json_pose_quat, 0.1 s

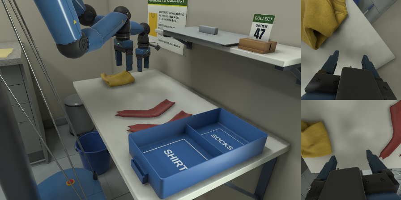R 418 51 967, 0 -1 -100, 12 -99 1, 89. L 611 236 877, -1 1 -100, 82 57 0, 70. Base. Camera 73 -860 1257, 43 79 -44, 88 -47 1
{"right": {"position": [0.418, 0.051, 0.967], "rotation": [0.004, 0.998, 0.062, 0.000], "gripper": 0.089}, "left": {"position": [0.611, 0.236, 0.877], "rotation": [0.006, -0.463, -0.886, -0.003], "gripper": 0.070}, "base": [0.000, 0.000, 0.000]}

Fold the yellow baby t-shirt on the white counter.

{"right": {"position": [0.417, 0.051, 0.967]}, "left": {"position": [0.608, 0.238, 0.876], "rotation": [0.004, -0.475, -0.880, -0.003], "gripper": 0.060}}
